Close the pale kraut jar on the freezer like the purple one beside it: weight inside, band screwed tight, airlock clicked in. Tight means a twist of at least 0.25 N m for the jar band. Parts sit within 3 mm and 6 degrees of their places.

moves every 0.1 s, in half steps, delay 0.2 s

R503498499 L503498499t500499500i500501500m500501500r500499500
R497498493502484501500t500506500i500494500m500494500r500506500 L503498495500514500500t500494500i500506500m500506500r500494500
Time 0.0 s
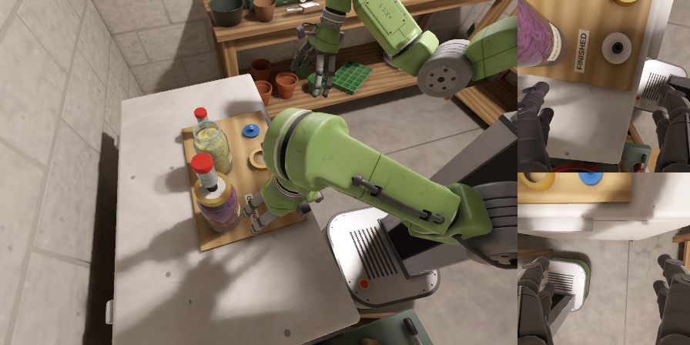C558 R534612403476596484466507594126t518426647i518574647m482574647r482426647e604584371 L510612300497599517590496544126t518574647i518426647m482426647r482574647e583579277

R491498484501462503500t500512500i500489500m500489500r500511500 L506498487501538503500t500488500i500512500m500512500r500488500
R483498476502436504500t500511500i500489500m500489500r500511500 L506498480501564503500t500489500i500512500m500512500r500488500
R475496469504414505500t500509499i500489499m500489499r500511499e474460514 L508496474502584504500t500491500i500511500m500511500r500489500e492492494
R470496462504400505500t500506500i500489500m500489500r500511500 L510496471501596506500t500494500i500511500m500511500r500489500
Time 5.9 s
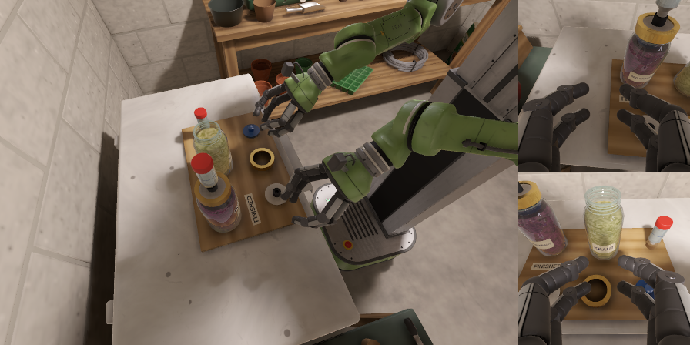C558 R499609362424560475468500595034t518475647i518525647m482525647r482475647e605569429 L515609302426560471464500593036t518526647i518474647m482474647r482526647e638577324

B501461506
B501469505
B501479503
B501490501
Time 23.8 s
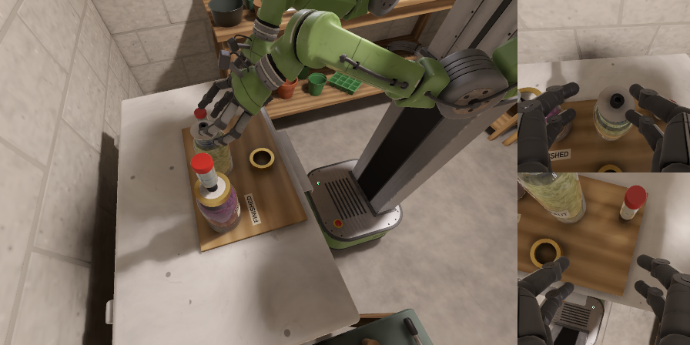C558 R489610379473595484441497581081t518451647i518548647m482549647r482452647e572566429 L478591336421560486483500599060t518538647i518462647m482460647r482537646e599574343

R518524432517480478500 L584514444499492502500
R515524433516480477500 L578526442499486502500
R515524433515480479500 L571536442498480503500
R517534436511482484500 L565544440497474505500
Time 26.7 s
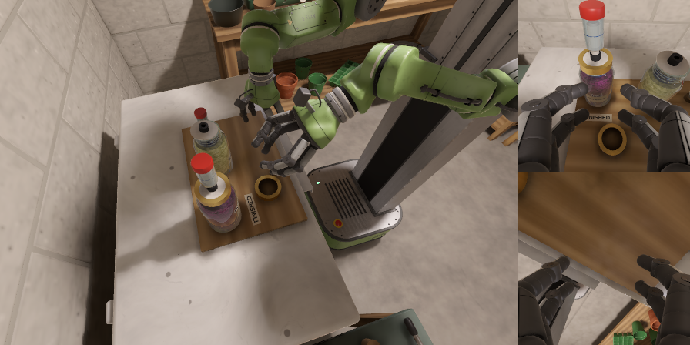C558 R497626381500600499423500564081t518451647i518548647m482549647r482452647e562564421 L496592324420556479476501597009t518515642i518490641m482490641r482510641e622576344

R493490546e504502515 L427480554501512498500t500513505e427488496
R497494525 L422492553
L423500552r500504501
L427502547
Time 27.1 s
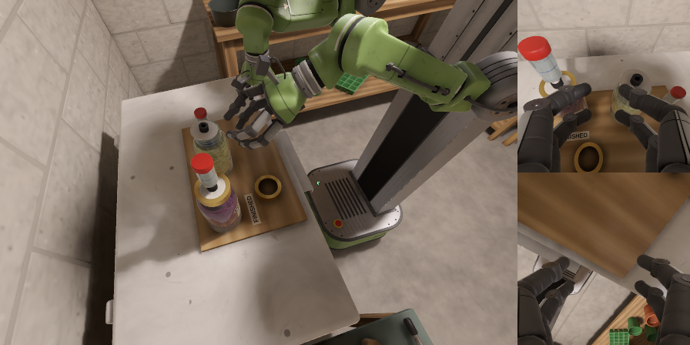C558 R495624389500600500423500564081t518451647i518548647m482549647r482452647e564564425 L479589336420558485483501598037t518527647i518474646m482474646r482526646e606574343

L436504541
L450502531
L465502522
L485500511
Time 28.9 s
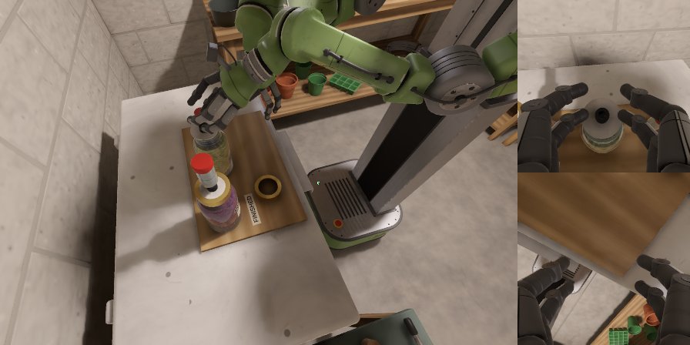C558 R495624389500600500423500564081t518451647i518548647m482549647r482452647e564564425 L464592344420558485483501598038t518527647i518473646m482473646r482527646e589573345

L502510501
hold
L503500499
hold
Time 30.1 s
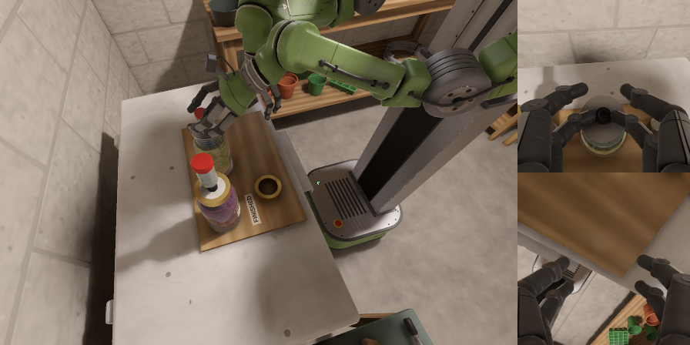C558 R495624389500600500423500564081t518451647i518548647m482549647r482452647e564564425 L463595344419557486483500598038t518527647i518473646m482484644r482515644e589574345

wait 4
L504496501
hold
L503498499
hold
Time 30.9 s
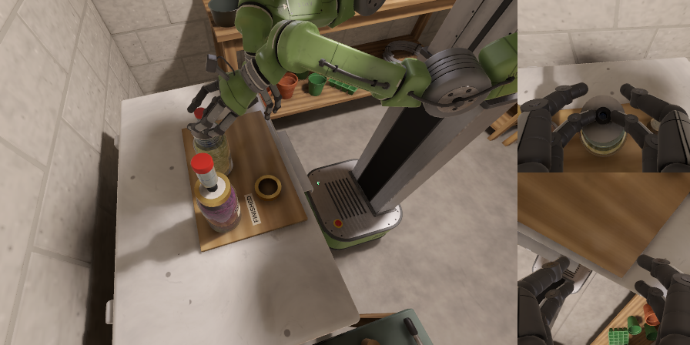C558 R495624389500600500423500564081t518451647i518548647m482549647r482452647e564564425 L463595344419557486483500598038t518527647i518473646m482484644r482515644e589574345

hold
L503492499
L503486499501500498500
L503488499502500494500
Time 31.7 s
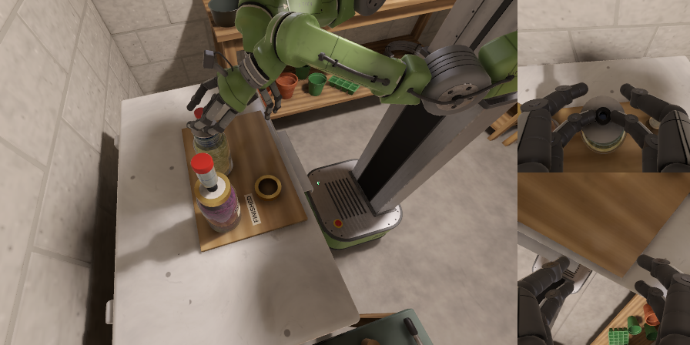C558 R495624389500600500423500564081t518451647i518548647m482549647r482452647e564564425 L463593344422561486483500598038t518527647i518473646m482484644r482515644e587572345

L502498501501500491500
L502498501503500492500
L500498500502500494500
L500502500502500494500
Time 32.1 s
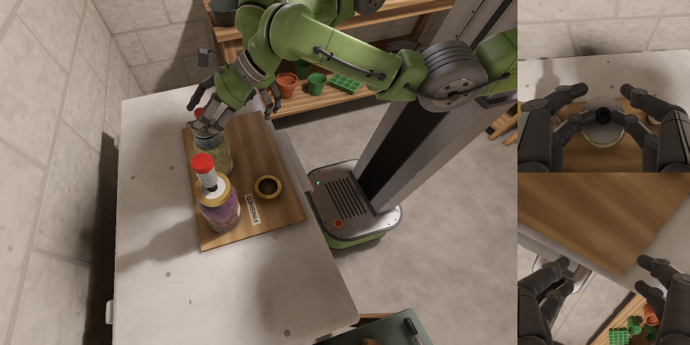C558 R495624389500600500423500564081t518451647i518548647m482549647r482452647e564564425 L463593344426566487483500598038t518527647i518473646m482484644r482515644e584570346

L502506501502500494500
L502510501
L502514501
hold
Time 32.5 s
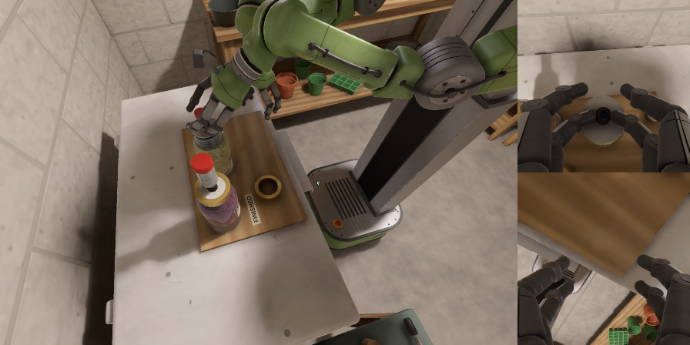C558 R495624389500600500423500564081t518451647i518548647m482549647r482452647e564564425 L463594344429570488483500598038t518527647i518473646m482484644r482515644e582569346

L504502501
hold
hold
Lm500513495r500487495
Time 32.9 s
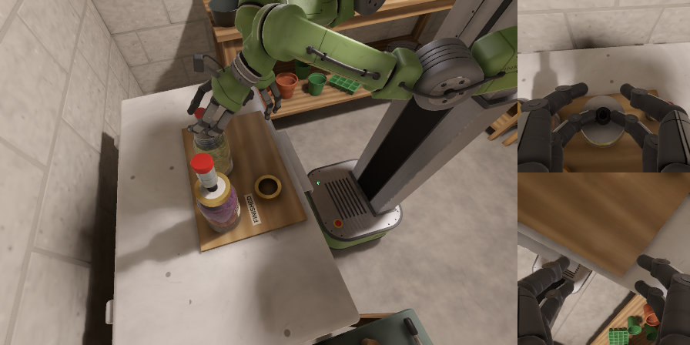C558 R495624389500600500423500564081t518451647i518548647m482549647r482452647e564564425 L463596344429570488483500598038t518527647i518473646m482484644r482515644e582569346

R503496499 Lm500504499r500496499
Lm500499500r500501500
R503496502 Lt500502500i500498500m500499500r500501500
R503496502 Lt500503500i500497500m500499500r500502500
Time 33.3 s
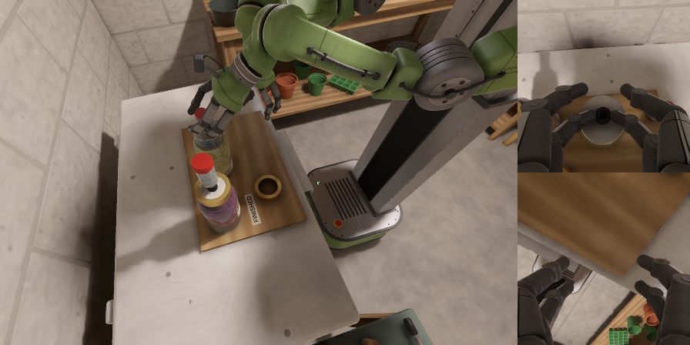C558 R495624389500600500423500564081t518451647i518548647m482549647r482452647e564564425 L463596344429570488483500598038t518527647i518473646m482483645r482516645e582569346

R503494499 Lt500504500i500496500m500498500r500502500
Lt500506500i500494500m500492500r500508500
R502496501 L503494499t500510500i500489500m500483501r500517501
R502496501 L508478498t500507500i500491500m500483502r500518502
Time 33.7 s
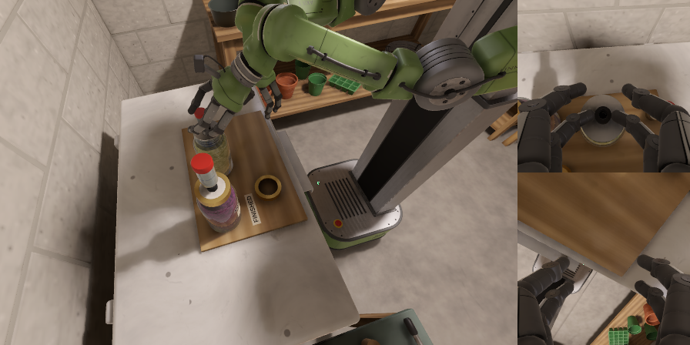C558 R495623389500600500423500564081t518451647i518548647m482549647r482452647e564563425 L463596344430570488483500598045t518530647i518470646m482481645r482518645e582569346

R502496501 L517464492i500496500
R503496499 L538472473i500499500m500494501
R503494499 L562490453m500497500r500503500
L575500440
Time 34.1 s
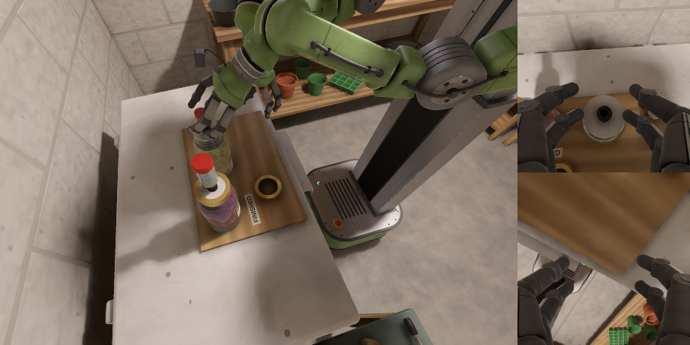C558 R495623389500600500423500564081t518451647i518548647m482549647r482452647e564563425 L467591342429570488483500599061t518538647i518462646m482464647r482536647e586569345

R503496499 L579502435
R503496499 L578502432
R502496497 L577504434498498499500
R504498481500496500500 L575510433497492501500
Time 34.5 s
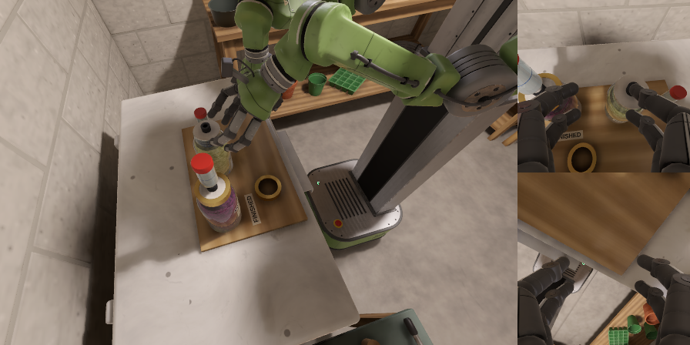C558 R496622389500600500423500564081t518451647i518548647m482549647r482452647e564563425 L481591330429570488483499599061t518538647i518462646m482462646r482538647e601572342

R504500459500490500500 L574512432496486502500
R505500436500486500500 L565518433497478505500
R509500419500482500500 L559524436495470507500
R512498409499480502500 L548528443494466505500
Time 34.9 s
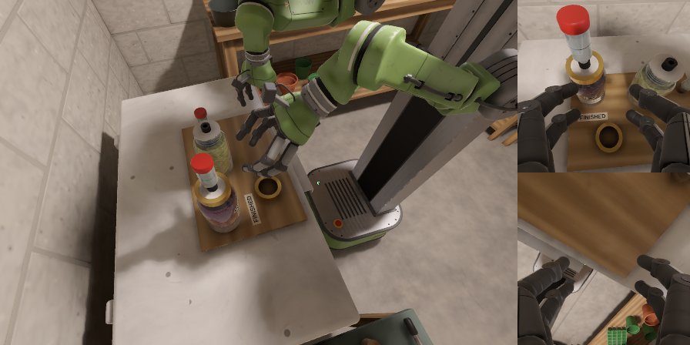C558 R496622380500600500419500559081t518451647i518548647m482549647r482452647e561562421 L499594314429568480474501596061t518538647i518462646m482462646r482538646e615574343

R511498406499480502500 L539526449493464507500
R511500406500480500500 L532524457494464508500
R511498406497480501500 L530526460494466508500
R511498406497480501500 L529524462494466508500
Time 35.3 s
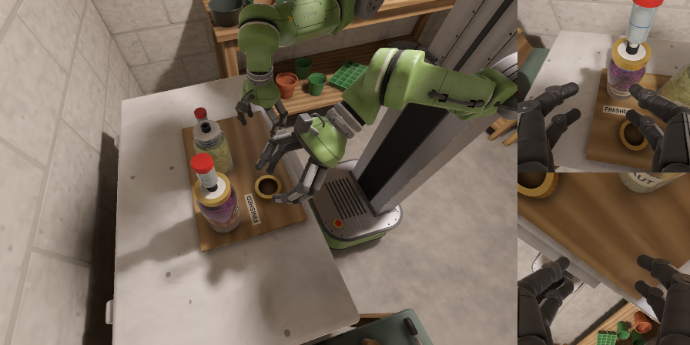C558 R498622363500600501412500548081t518451647i518548647m482549647r482452647e556560411 L507599303433564462453502588061t518538647i518462646m482462646r482538646e623576345

R513500407497480501500 L529524462494466505500
R511506410497482501500 L530524460494466505500
R509516419497486501500 L528526459494466508500
R508530435499492502500 L525522464494468508500
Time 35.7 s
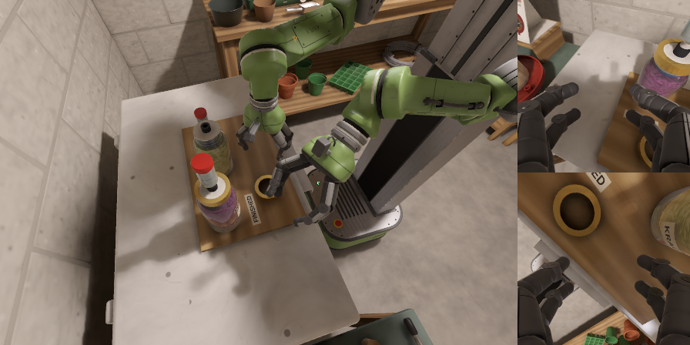C558 R500623342500600501406500534081t518451647i518548647m482549647r482452647e551557397 L513605294442559444432502573061t518538647i518462646m482462646r482538646e625579345

R506542448 L524520468495470507500
R505540465497500501500 L519514476497476505500
R503530478 L513510485496484502500
R501516491 L509504494497492501500
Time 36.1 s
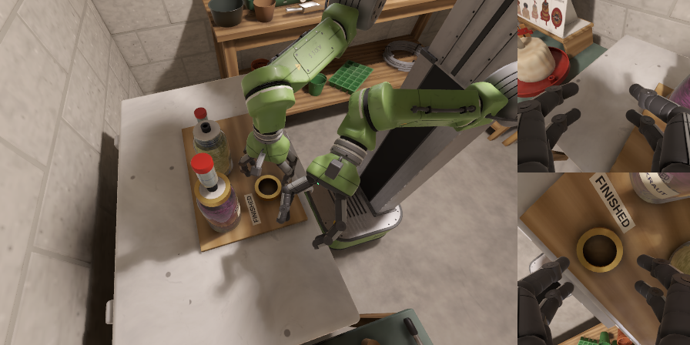C558 R502630328500600501404500529081t518451647i518548647m482549647r482452647e548555387 L519610285453554430417500556061t518538647i518462646m482462646r482538646e624581345

L504500501
hold
hold
hold
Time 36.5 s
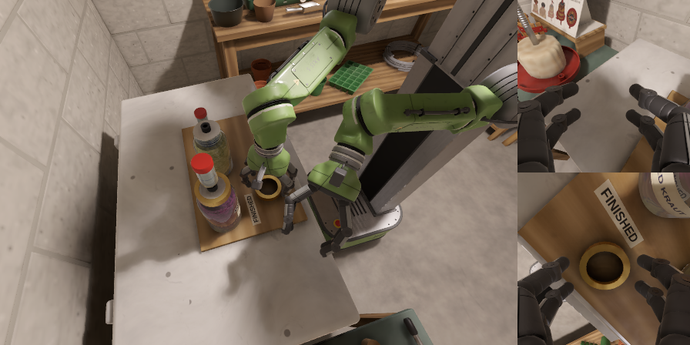C558 R502633326500600500404500529081t518451647i518548647m482549647r482452647e548555386 L520611283456553427414500551061t518538647i518462646m482462646r482538646e623581345

hold
hold
R501498503 L499500504
hold
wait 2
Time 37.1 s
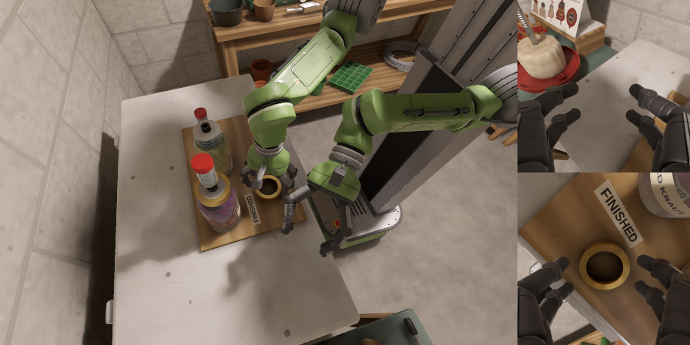C558 R502633326500600500404500529081t518451647i518548647m482549647r482452647e548555386 L520611283456553427414500551061t518538647i518462646m482462646r482538646e623581344

R502512504
R501524506
R499526504
R501522503
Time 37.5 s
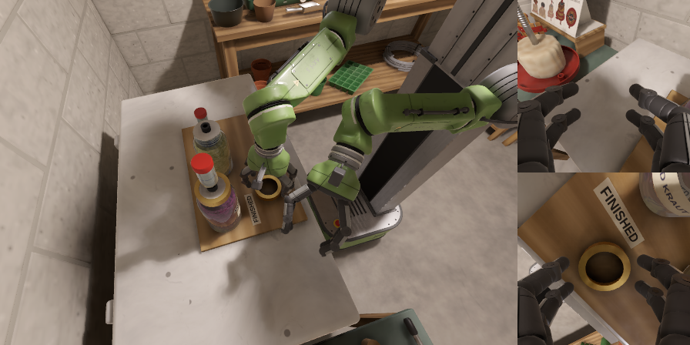C558 R502636326500600500404500529081t518451647i518548647m482549647r482452647e548556386 L520611283456553427414500551061t518538647i518462646m482462646r482538646e623581344

R502514504
hold
hold
hold
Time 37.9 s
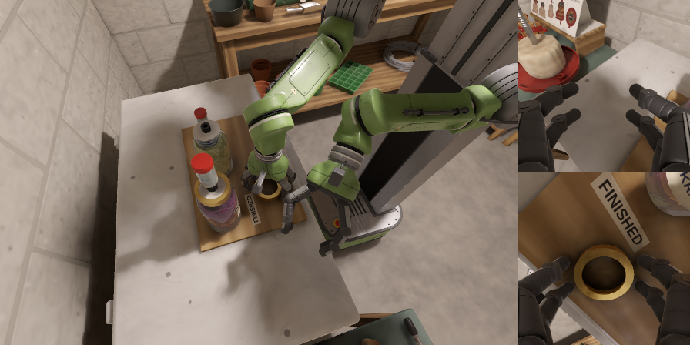C558 R502639326500600500404500529081t518451647i518548647m482549647r482452647e547557386 L520611283456553427414500551061t518538647i518462646m482462646r482538646e623581344

hold
Rt500503500i500498500m500498500r500502500
Rt500505500i500496500m500496500r500505500
hold
Ri500496500m500495500r500505500
Rt500502500i500496500m500495500r500505500
Rt500503500i500496500m500495500r500505500
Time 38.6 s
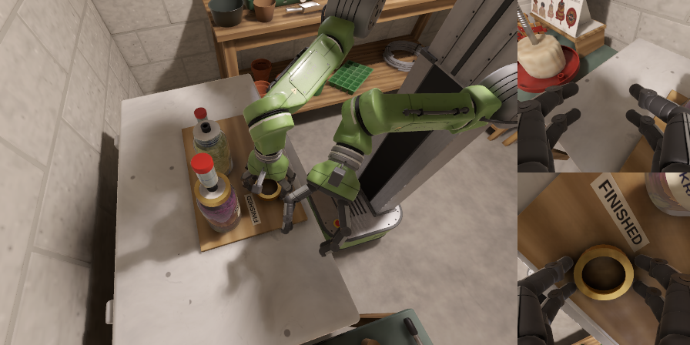C558 R502639326500600500404500529073t518456647i518545647m482545647r482456647e547557386 L520611283456553427414500551061t518538647i518462646m482462646r482538646e623581344

Rt500504500i500496500m500495500r500505500
Rt500505500i500495500m500495500r500505500
Rt500505500i500495500m500495500r500505500
Rt500505500i500495500m500495500r500505500
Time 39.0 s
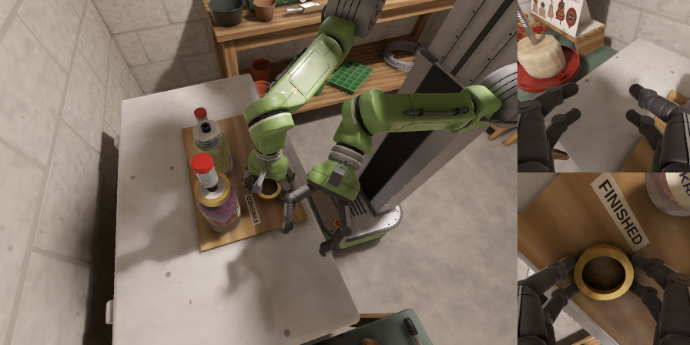C558 R502639326500600500404500529064t518461647i518540647m482539647r482462647e547557386 L520611283456553427414500551061t518538647i518462646m482462646r482538646e623581344

Rt500504499i500494499m500494499r500506499
Rt500511498i500483497m500483497r500516497
Rt500518496i500473493m500473493r500526493
Rt500519496i500472493m500472493r500528493
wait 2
R499476502 L502496504t500505500i500495500m500494500r500506500
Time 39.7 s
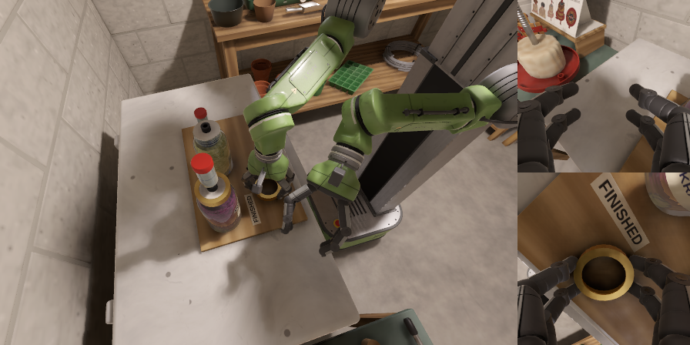C558 R502639326500600500404500529059t519463646i518537646m482536646r482464646e547557386 L520611283456553427414500551061t518538647i518462646m482462646r482538646e623581344

R497452505 Lt500511500i500489500m500489500r500511500
R493430507 L502494501t500516500i500484500m500484500r500516500
R492416509 L502494501t500518500i500482500m500482500r500518500
R492404509 L501494503t500516500i500483500m500483500r500517500
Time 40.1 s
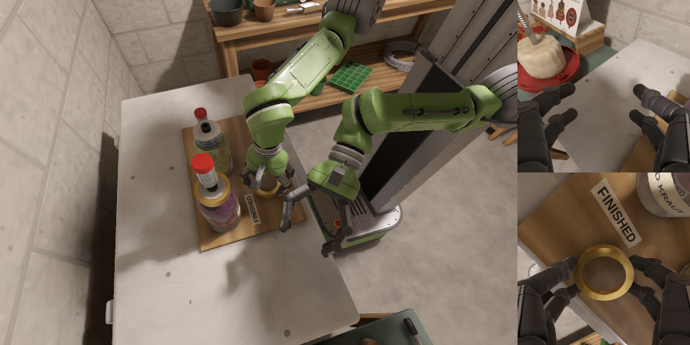C558 R501630326500600500404500529059t519463646i518537646m482536646r482464646e548555387 L520610283456553427414500551080t518548647i518453647m482453647r482547647e623581344

R492400509 L501496506i500489500
R489400509e493460500 L496502519498506503500
R483402510e485460497 L491508535495514507500e521498502
R470408518e475454497 L485516550494524508500
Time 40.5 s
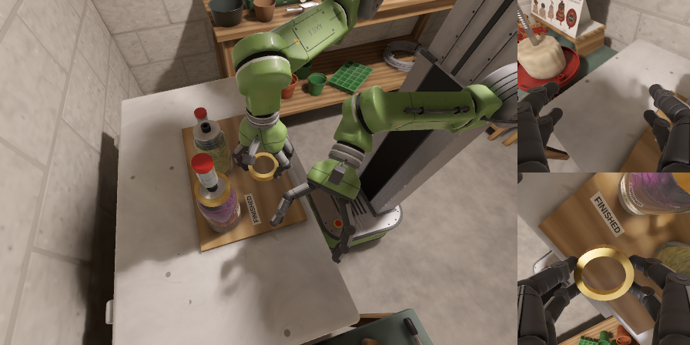C558 R498609328500600499404500529059t519463646i518537646m482536646r482464646e547547389 L519610285455552427415500553111t518564647i518437647m482437647r482563647e624581344

R454418529e470452501 L480520561493530510500
R435444538e459466503 L478522567492532512500e520506499
R422464543 L476520571492532512500e528502495
R415482546 L475522572494534513500
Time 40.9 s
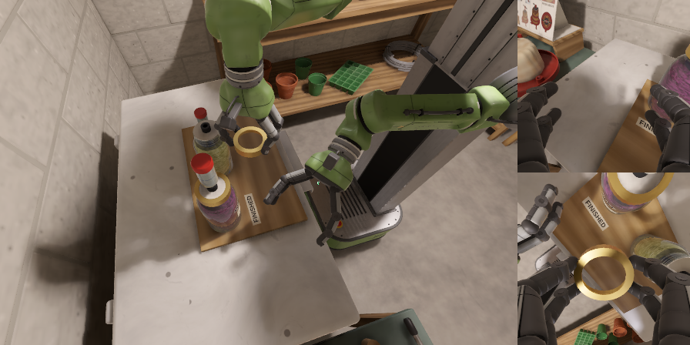C558 R489593333500600500404500529059t519463646i518537646m482536646r482464646e541539389 L515614297438545436427498568112t518564647i518436647m482436647r482564647e630582344

R416496549 L476524571494536513500
R423504544 L476522571492536512500
R439508536e458498508 L477522572492534512500e507504497
R465518522 L477522569492534512500
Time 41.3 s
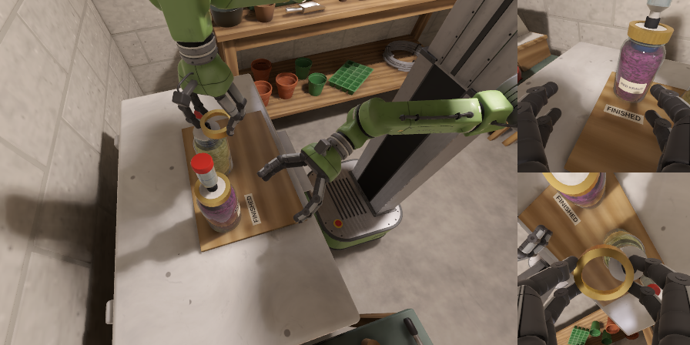C558 R470591342501600500404501529059t519463646i518537646m482536646r482464646e530533391 L508619312420536451447496585112t518564647i518436647m482436647r482564647e635583343

R489528509 L476522571492534512500
R501520503 L469524573494534513500
L462524573494532513500
L450522570494524508500
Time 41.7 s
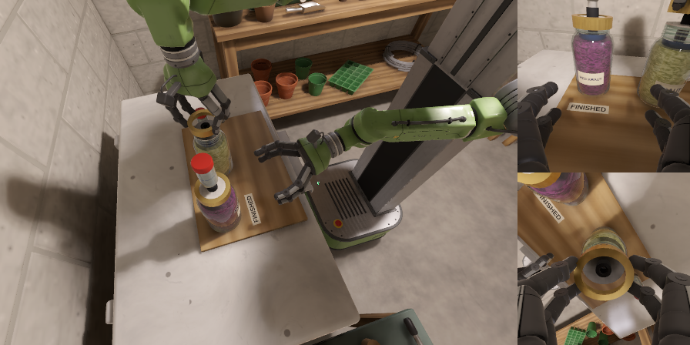C558 R465596345500600500404500529059t519463646i518537646m482536646r482464646e527536392 L502624328408526471469498595112t518564647i518436647m482436647r482564647e634586341

L440518563497518505500
L434514557498510503500
L437512546
L448508537
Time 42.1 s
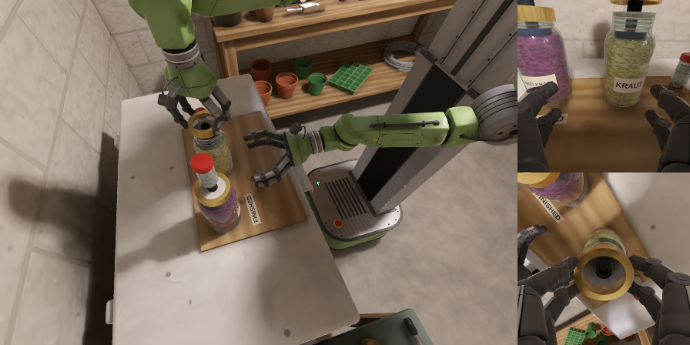C558 R465596345500600500404500529059t519463646i518537646m482536646r482464646e527536392 L489628342404520482482500598112t518564647i518436647m482436647r482564647e622592341

L463506526
L484502513
L497500505
hold
